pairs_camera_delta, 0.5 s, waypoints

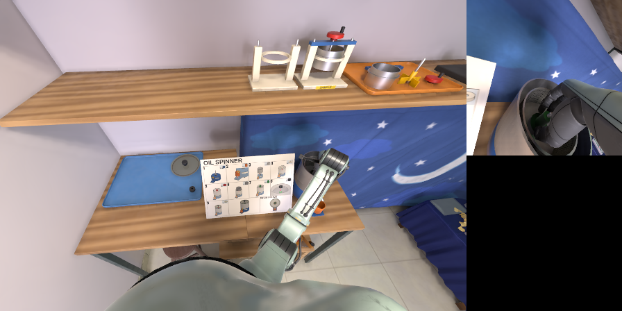R 397 73 828, 4 63 78, 56 -65 50, 31, tips 19 31 149, 31 81 150, 8 81 150, -13 50 75. Base. Head -30 47. Camera 1628, 0 -68 -73

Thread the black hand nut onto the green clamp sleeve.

position x=-8 y=-44 z=-52 rotation rx=+0.6 ry=+0.8 rz=-0.7 grip=+13 thumb thumb_x=+0 thumb_y=-7 thumb_z=+0 index index_x=+0 index_y=+7 index_z=+0 middle middle_x=+0 middle_y=+6 middle_z=+0 ring ring_x=+0 ring_y=-2 ring_z=+4
